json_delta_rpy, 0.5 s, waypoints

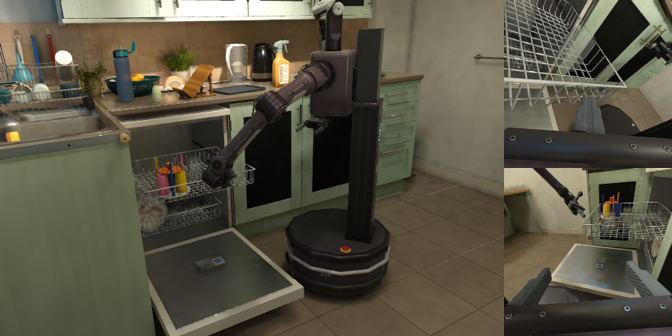R 224 -209 707, 33 90 -26, 94 -35 0, 110. L 414 368 623, 15 -93 -34, -80 -32 50, 0. Base. Camera -326 1782 1219, 38 -86 -33, -92 -39 -3

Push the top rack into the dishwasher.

{"right": {"position": {"x": -0.2, "y": -0.2, "z": -0.1}, "rotation": {"roll": 0.1, "pitch": 0.0, "yaw": 0.0}}, "left": {"position": {"x": 1.2, "y": -0.4, "z": -15.4}, "rotation": {"roll": 0.3, "pitch": 0.0, "yaw": 0.4}}, "base": {"forward": -0.1, "left": 0.1, "turn_left": 0.0}}
